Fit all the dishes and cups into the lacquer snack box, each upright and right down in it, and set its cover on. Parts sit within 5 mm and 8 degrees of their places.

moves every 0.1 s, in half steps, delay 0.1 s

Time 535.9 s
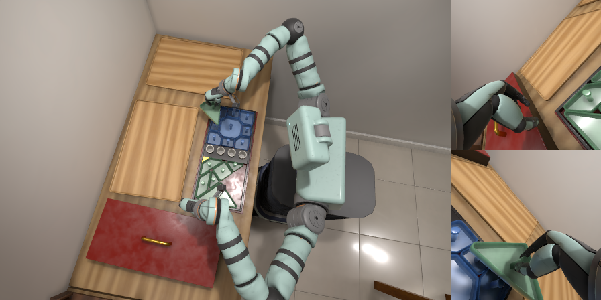C571 R491719373499600501401499512002t513528604i513549606m505537555e564666426 L472712272500600500598500481014t512479605i513442605m505463562e531680203

R534498397499504498500e450472443
R532496398499504498500e450474437
R530496399499506498500e451474432
R533496399e453478425
R533496399498504501500e455484421
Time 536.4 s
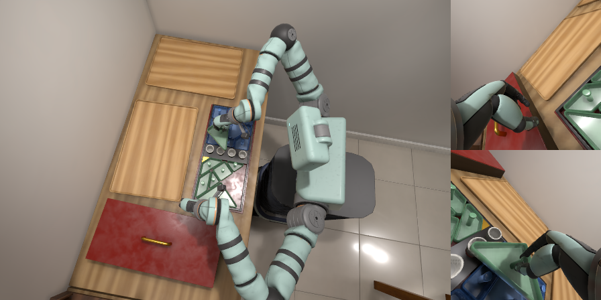C571 R500719344500600501401500516002t513528604i513549606m505537555e552658408 L472712272500600500598500481014t512479605i513442605m505463562e531680203

R533496399498504501500e456488417
R533496399499504498500e460492411
R533496399499504498500e466496409
R533498399498504501500e479494403
R530496402498504501500e483498405
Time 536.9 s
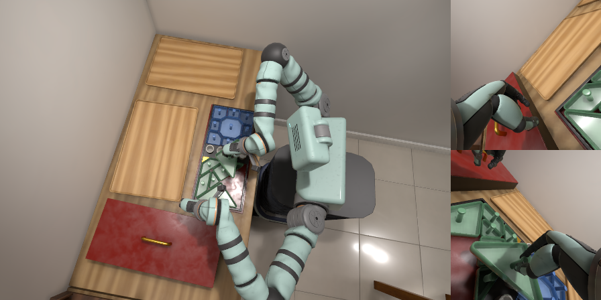C571 R508719315500600501402500521002t513528604i513549606m505537555e543654381 L472712272500600500598500481014t512479605i513442605m505463562e531680203

R531496403497504500500e486506408
R529508419497504500500e490510420
R522524442e492516437
R512528467e489516459
R505524488e489516481
